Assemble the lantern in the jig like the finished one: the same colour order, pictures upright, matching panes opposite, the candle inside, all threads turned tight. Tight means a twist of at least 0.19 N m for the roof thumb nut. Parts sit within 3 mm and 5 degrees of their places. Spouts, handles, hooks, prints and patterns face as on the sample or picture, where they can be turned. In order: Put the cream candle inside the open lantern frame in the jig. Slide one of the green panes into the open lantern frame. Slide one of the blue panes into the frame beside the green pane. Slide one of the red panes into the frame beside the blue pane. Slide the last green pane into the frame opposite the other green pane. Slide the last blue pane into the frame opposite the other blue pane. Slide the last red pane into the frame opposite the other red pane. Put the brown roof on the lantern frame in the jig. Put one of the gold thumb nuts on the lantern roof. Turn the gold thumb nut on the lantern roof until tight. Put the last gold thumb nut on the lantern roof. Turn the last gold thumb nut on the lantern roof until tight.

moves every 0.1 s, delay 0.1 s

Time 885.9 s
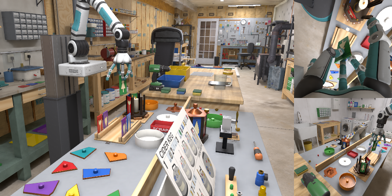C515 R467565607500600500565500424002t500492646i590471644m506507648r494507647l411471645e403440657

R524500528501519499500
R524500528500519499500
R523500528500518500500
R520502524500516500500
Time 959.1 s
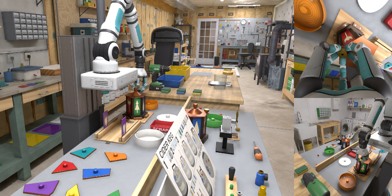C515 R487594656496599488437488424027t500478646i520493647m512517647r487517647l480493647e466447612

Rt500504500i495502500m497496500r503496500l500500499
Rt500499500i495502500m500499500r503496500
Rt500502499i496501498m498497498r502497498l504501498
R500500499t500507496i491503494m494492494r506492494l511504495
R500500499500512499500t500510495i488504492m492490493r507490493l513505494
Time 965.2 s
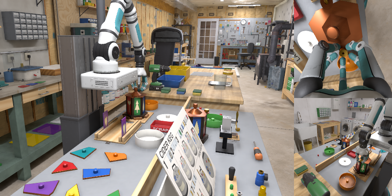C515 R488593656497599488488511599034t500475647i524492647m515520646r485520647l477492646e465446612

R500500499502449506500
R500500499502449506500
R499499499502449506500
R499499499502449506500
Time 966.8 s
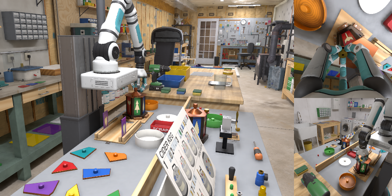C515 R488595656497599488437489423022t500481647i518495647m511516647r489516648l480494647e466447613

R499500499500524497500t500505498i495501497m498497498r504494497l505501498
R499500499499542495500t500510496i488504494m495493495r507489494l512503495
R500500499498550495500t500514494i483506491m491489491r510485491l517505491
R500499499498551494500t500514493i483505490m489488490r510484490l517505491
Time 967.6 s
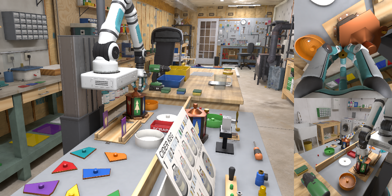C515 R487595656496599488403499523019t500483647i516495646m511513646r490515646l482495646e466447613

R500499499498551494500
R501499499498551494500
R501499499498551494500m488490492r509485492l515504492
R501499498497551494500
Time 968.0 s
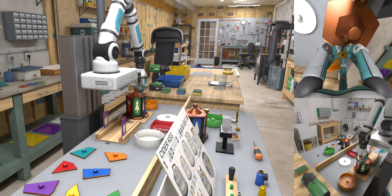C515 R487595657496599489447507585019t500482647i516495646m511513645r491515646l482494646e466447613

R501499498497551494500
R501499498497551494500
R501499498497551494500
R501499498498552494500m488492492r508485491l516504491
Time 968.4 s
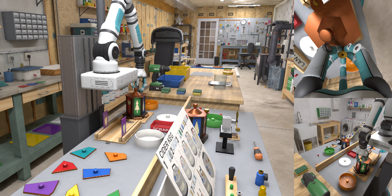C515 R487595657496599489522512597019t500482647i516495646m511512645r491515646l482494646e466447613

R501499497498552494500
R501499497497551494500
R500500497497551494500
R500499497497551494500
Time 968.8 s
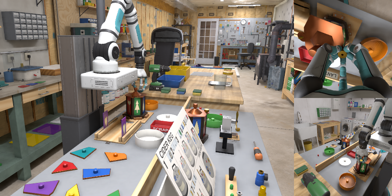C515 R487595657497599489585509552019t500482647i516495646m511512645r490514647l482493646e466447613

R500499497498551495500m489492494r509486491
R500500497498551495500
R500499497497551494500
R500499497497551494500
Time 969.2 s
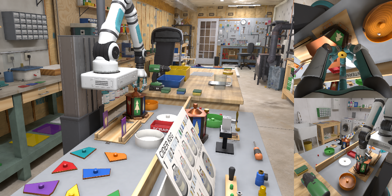C515 R488595657496599489595500468019t500482647i515495645m510513645r489514647l481493647e466447613

R500500497498552494500
R499500497498552494500i483502491r510485490l517506490
R499500497497551495500t500511494i486502493m492492494r509487492l514505492
R499500497497551495500t500505498i494501498m496497498r504494497l506502497
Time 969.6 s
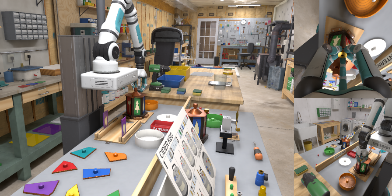C515 R488595657497599489545492411019t500483647i515496645m510514646r489515647l481494647e466447613

R499500497497551494500t500499500i499500500m500500499r500499500l500499500
R499500497498536496500i501500500m500500499r499500500l499499500
R499500498499515498500t500499500m500500499r499500499
Rt500499500i500500499m500501500r499501499l499499500
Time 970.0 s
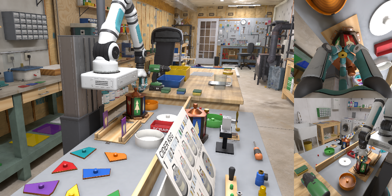C515 R488595657496599489487488402022t500481647i517495646m511515646r488516648l480493647e466447613

Rt500498500i502499499m501502500r499502499l498499500
Rt500494499i506498499m503506500r497505499l494498499
Rt500493499i507497500m504506500r497504500l495499500
Rt500496500m503504501r498503500l497500500
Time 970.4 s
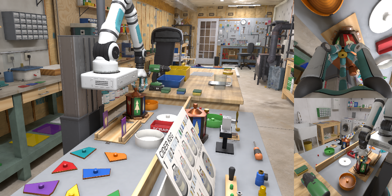C515 R488595656497599488484488402029t500477647i520494645m513518646r486518647l477492646e466447613

Rt500499500i502499501m501501501l500501500
R500497499501495501500t500501500
R500493499501487502500
R499494499501474503500
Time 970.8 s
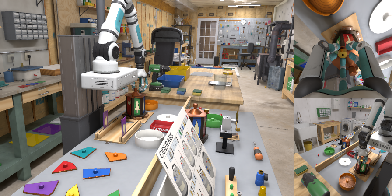C515 R488595656497599488487488402035t500474647i524492646m515520647r485520647l475492647e466447613

R499497499501459505500
R500499499502451506500
R500499499502449506500
R500499498502449506500
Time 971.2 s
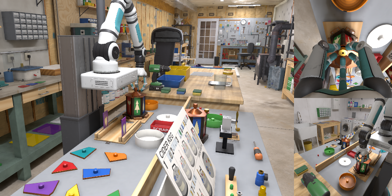C515 R487593656496599488550492414034t500475647i524492646m514520647r485520647l476492646e465446612

R500500499502449506500
R500500499502448506500
R500499499502448506500
R500499499502449506500
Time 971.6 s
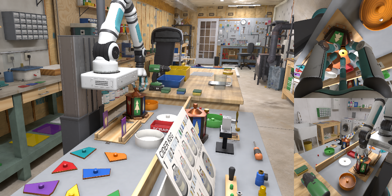C515 R488593656497599488594499465034t500475647i524492646m514520647r485520647l476492646e465447612

R500499499502449506500
R499500498502449506500
R500500499502449506500
R500499499502448506500
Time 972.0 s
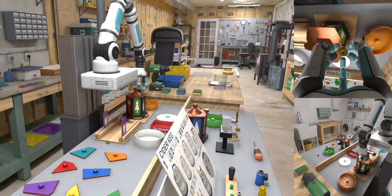C515 R487593656497599488591508541034t500475647i524492646m514520647r485520647l476492646e465446612

R500499499502448506500
R500499499502449506500
R500499499502449506500
R499500499502449506500
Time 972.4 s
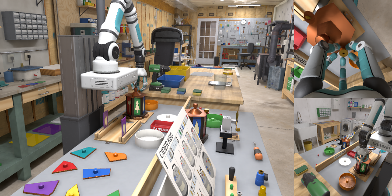C515 R488593656497599488534512593034t500475647i524492646m514520647r485520647l476492646e465446612

R499500499502449506500
R500499499502448506500
R500499499502448506500
R500499499502449505500
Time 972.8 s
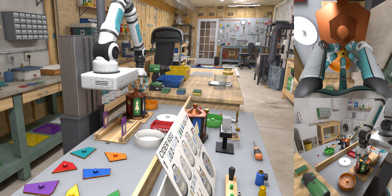C515 R487593656496599488458509590034t500475647i524492646m514520647r485520647l476492646e465446612

R500499499502449505500
R500499499502449506500
R500500499502449506500i501499501
R500500499502449506500
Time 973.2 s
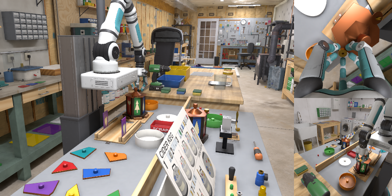C515 R488593656497599488406501535034t500475647i523493646m514520647r485520647l476492646e465446612

R499499499502448506500
R499499499502448506500
R500499499502449506500t500501500i499500500r501499500
R500502499502459505500t500504500i495501500m498497500r503497500l503501501
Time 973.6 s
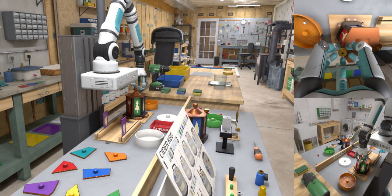C515 R487593656496599488414491450034t500475647i524492647m514520646r485520647l476492646e465446612

R500505499501473503500t500505500i495502500m498496500r503496500l504501501
R500505499500486501500t500505500i495502500m497496500r503496500l504501500
Rt500505500i494502500m497496500r503495500l506502500
Rt500505500i494502500m497496500r503495500l506502500
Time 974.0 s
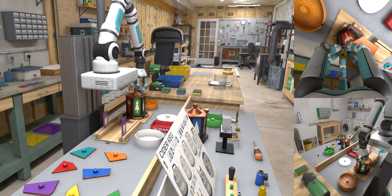C515 R488595656497599488437488423025t500480647i519494647m512516647r488517647l480493647e466447613

Rt500499500i496501500m497496500r500499500
R500499498501501500500t500502499i497501498m499499499r502497498l503501498
R500500498500516498500t500507497i490503495m496494496r506492495l509503495
R499500499499536496500t500512494i485505491m492489492r510487491l515505491
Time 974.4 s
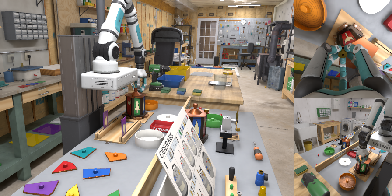C515 R488595656497599489437489423023t500480647i518494648m510514647r488516648l481494648e466447613

R499500499498548495500t500510495i486505492m493491493r509488492l515504492
R500499499498551494500m492491493r508487492l515503492
R500499499498551494500t500511494i483507490m490489492r509485491l517503491
R500499499498551494500t500512494i482507489m489488491r510484490l519503490
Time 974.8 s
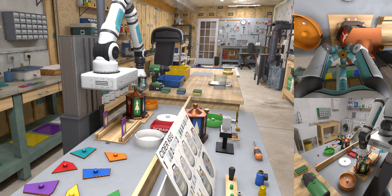C515 R487595656496599488403494477020t500482647i517494647m511513646r490515647l482496647e466447613

R500499499498552494500
R500499499498552494500l519502490
R500499498498551494500r509484490l518502490
R501499498498551494500
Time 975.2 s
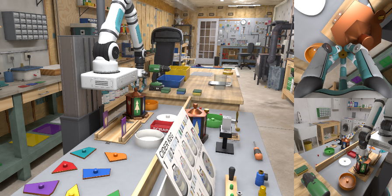C515 R487595657496599489415503552019t500482647i517494647m511513646r490515646l482495647e466447613

R501499498497551494500
R501499498497551494500t500513493i482508489m489489492r508485491
R501499498497551494500
R500499497498551494500
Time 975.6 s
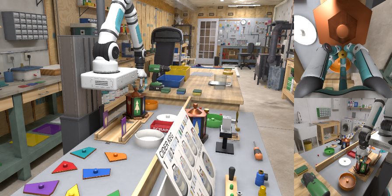C515 R487595657496599489476510597019t500482647i517494647m510513645r490515646l482495647e466447613

R500499497498551494500m489490493r508485492l519501490
R500499497497552494500
R500499497497552494500
R500499497497551494500
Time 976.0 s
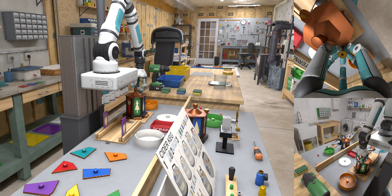C515 R487595657497599489552511585019t500482647i517495647m509513645r489514646l482494647e466447613

R500499497497551495500
R500499497497551495500i482506489m492490493r510485490l519504488
R500499496497551494500
R500499496497551494500
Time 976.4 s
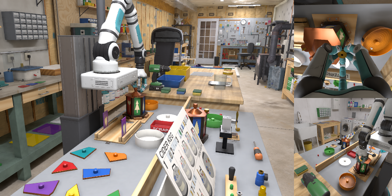C515 R488595657496599489597506524019t500482647i516495647m508514645r488514647l482493648e466447613

R499499496498552494500
R499499497498552494500i483506490m493489494r511485490l520505488
R499499497497551495500
R499499497497551495500
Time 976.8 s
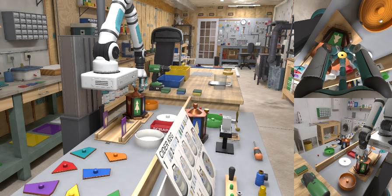C515 R488595657497599489586497448019t500482647i516495646m508514645r488515647l482493647e466447613

R499500497497551494500
R499500497498551494500t500507496i490503495m496493496r506491495l511503494
R499499497498551495500t500501500i499500500m500499500r501499500l501500500
R499500498498544496500t500499500i501500500m500500499r499500500l500499500
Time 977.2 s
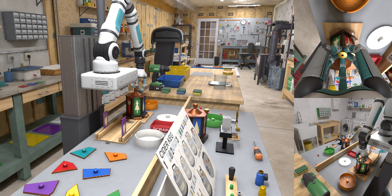C515 R488595657497599489525490404020t500482646i516495646m509514646r488515648l482494647e466447613

R499500498498524497500t500499500m500501500r499500500l499499500
Ri500500499m500501499r499500499
Rt500499499i501500499r499501499l499499499
Rt500496499i504499499m502504499r498504499l496498499
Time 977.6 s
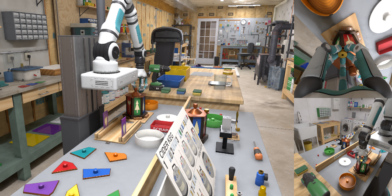C515 R488595656497599488484488402023t500480647i518494647m510515646r487516648l480493648e466447613

Rt500494499i507499499m504505500r497505499l495498499
Rt500494500i506499500r498504500l496499500
Rt500498500i503499500m503503501r499502500l498500500
R500498500501497501500
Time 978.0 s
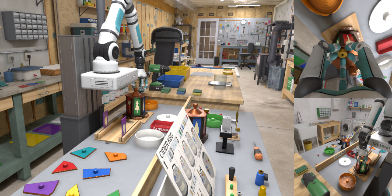C515 R488595656497599488484488402033t500475646i523493646m513519646r485520647l476492647e466447613

R499495500501491501500
R499493499501480502500
R500495499501464504500
R500498499501453506500
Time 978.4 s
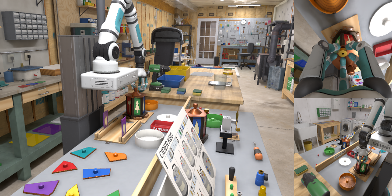C515 R487594656497599489500489401034t500475646i524492646m514520646r485520647l476492647e465447612

R500500499502449506500
R500500498502448506500
R500499499502447506500
R500499499502447507500
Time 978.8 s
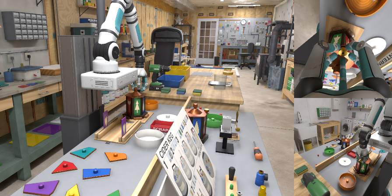C515 R487594656497599488568494427034t500475646i524492646m514520646r485520647l476492647e465447612

R500499499502448507500
R500500499502448506500
R500500499502448506500
R499499499502448506500
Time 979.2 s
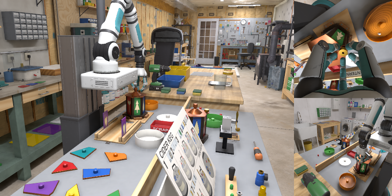C515 R488594656497599488600504508034t500475646i524492646m514520646r485520647l477492646e465447612

R500499499502448506500
R500499499502447506500
R500500499502447506500
R500500499502448506500
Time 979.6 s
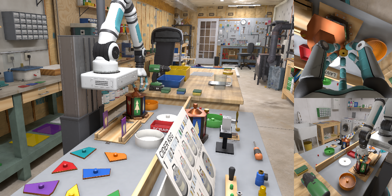C515 R488594656497599488570511570034t500475646i524492646m514520646r485520647l476492647e465447612

R499499499502448506500
R499499499502448506500
R500499499502448506500
R500499499501448506500
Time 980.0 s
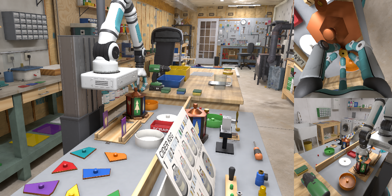C515 R487594656497599489498511599034t500475646i524492646m514520646r485520647l476492647e465446612

R500499499501448506500
R500500499502447506500
R500500499502447506500
R500499499502448506500
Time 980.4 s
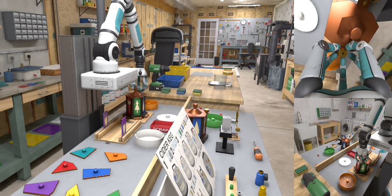C515 R488594656497599488427506568034t500475646i524492646m514520646r485520647l476492647e465447612

R499499498502448506500i501499501
R500499499502448506500
R500499499502448506500
R500501499502453506500t500502500i498501500m499498500r502498500l502501500
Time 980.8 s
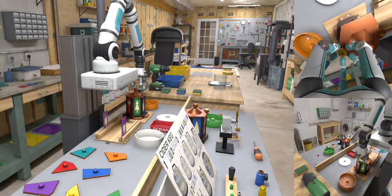C515 R487593656497599488400496496034t500475646i524492646m514520646r485520647l476492647e465447612

R500504499501467504500t500504500i495502500m498496500r503496500l505502500
R500505499501481502500
R499503499501492501500t500504500i495502500m498496500r503496500l505501500
Rt500504500i495502500m497496500r503496500l505501500
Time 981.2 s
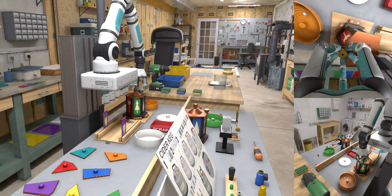C515 R488595656497599488416491447028t500478646i521493647m513518646r487518647l479493647e466447613

Rt500504500i495502500r503496500l505502500
Rt500502500i499500499m497496500r500499499l500500499
Ri496501498m499499499r502497498l504501498
R500500499500501500500t500505497i490503495m495493496r506492495l510503495
